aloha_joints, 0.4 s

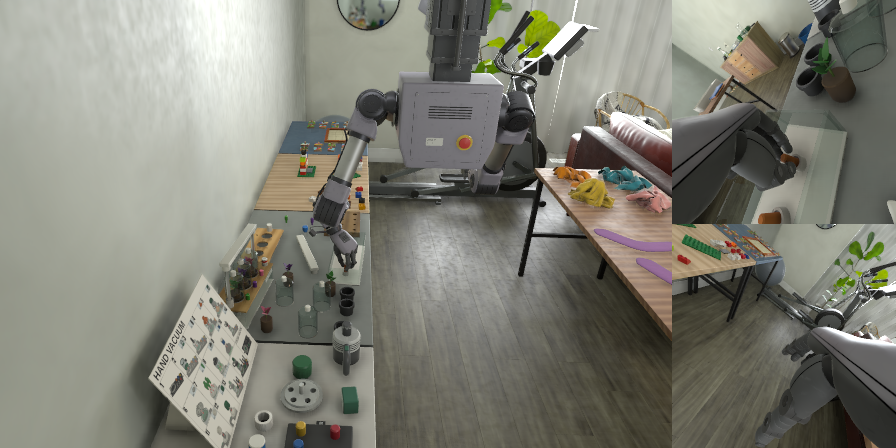R joints 23 -3 76 -3 -62 1, 620 -250 203, 0 0 -100, 100 0 0, 96, tips 15 -12 123, 26 105 124, 5 106 125, -16 106 122, -40 102 103. L joints -31 21 105 51 -93 -135, 119 296 45, 10 -9 -99, 69 72 0, 11, tips 15 -34 123, 22 -61 125, 5 -58 124, -12 -42 57, -28 -40 52. Torso joints 688. Base. Camera -1537 257 1092, 89 4 -46, 5 -100 1
[-0.544, 0.361, 1.838, 0.890, -1.616, -2.358, 0.11, 0.015, -0.034, 0.123, 0.022, -0.061, 0.125, 0.005, -0.058, 0.124, -0.012, -0.042, 0.057, -0.028, -0.040, 0.052, 0.410, -0.046, 1.323, -0.051, -1.087, 0.013, 1.00, 0.015, -0.012, 0.123, 0.026, 0.105, 0.124, 0.005, 0.106, 0.125, -0.016, 0.106, 0.122, -0.040, 0.102, 0.103, 0.688, 0.000, 0.000, 0.000]

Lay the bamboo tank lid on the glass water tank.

[-0.664, 0.600, 2.029, 1.109, -1.417, -1.979, 0.22, 0.015, -0.028, 0.124, 0.022, -0.066, 0.125, 0.005, -0.066, 0.125, -0.012, -0.040, 0.065, -0.027, -0.038, 0.058, 0.411, -0.046, 1.322, -0.050, -1.087, 0.013, 1.00, 0.015, -0.012, 0.123, 0.026, 0.105, 0.124, 0.005, 0.106, 0.125, -0.016, 0.106, 0.122, -0.040, 0.102, 0.103, 0.688, 0.000, 0.000, 0.000]
